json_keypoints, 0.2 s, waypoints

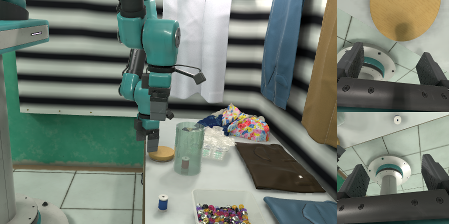R 597 -160 292, 1 0 -100, 0 -100 0, 94. L 540 131 66, -1 0 -100, 49 -87 -1, 94. Camera 646 -989 557, -3 95 -31, 100 5 6
{"right": {"points": [595.9, -160.8, 412.2, 597.6, -103.3, 292.4, 597.1, -217.3, 292.0]}, "left": {"points": [540.7, 131.0, 185.8, 567.7, 81.5, 65.5, 511.9, 180.9, 66.1]}}

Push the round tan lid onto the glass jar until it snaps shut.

{"right": {"points": [575.3, -208.7, 427.6, 576.7, -151.2, 307.8, 576.1, -265.2, 307.4]}, "left": {"points": [540.5, 126.8, 178.9, 567.6, 77.4, 58.6, 511.3, 176.5, 59.2]}}
